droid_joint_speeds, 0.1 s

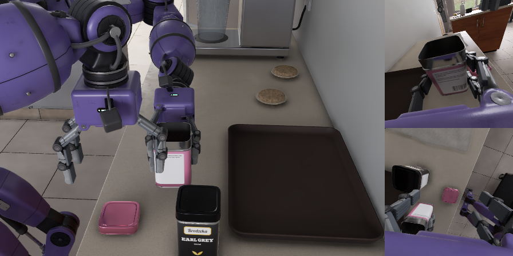R joints 10 108 40 114 112 -99 -55, 447 -360 179, 0 0 -100, -100 -4 0, 128. L joints 110 55 -85 111 -47 8 -51, 526 -205 101, 4 -95 -31, -100 -4 0, 73. Torso joints 377. Camera 592 -901 594, -3 85 -52, 100 4 0

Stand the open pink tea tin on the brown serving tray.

[-0.01, -0.01, -0.01, 0.01, -0.02, 0.02, 0.00, 0.00, -0.38, -0.06, 0.49, -0.44, 0.37, 0.58, -0.59, 0.51, 0.010]
